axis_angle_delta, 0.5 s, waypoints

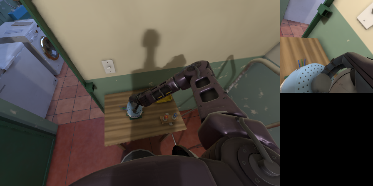R 461 -52 161, 0 0 -100, 87 49 0, 32, tips 13 16 104, 20 61 105, 5 61 105, -8 34 48, -18 33 44. Base. Head -13 56. Camera 122 -19 797, 55 -12 -83, -22 -98 0

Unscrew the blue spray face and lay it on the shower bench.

position: 0.1 0.1 0.2; rotation: 0.01 0.00 1.00 67.3; gripper: 1.7; thumb: 0.1 2.4 -0.7; index: -0.1 -1.2 -0.3; middle: 0.0 -1.3 -0.4; ring: -0.1 0.1 -0.1; little: 0.0 0.2 -0.1
base: 0.0 0.0 0.0
head: 0.1 -0.1
